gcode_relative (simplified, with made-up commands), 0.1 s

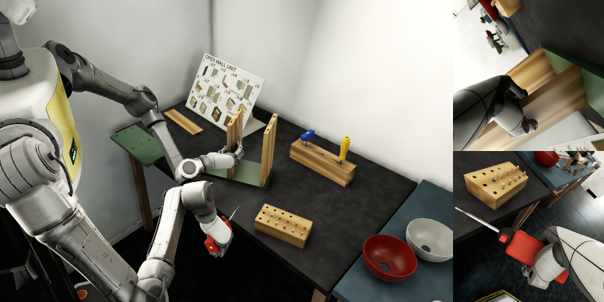R 472 -87 776, -22 22 -95, 69 -66 -31, 0, tips 17 41 129, 23 58 132, 6 49 131, -11 57 130. L 641 259 890, 59 81 0, -81 59 -1, 14, tips 15 -28 134, 27 -58 136, 6 -59 136, -12 -59 132. Base. Camera 313 -802 1736, 21 76 -61, 96 -26 0

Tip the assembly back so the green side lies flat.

T2 G91 G1 X0.0 Y0.0 Z0.0 A0.0 B0.0 C0.0 S15.9
T2 M100 (thumb) -0.4 2.7 -0.8
T2 M100 (index) 0.1 -2.6 -0.4
T2 M100 (middle) -0.4 -2.5 -0.3
T2 M100 (ring) 0.0 -1.8 -0.1
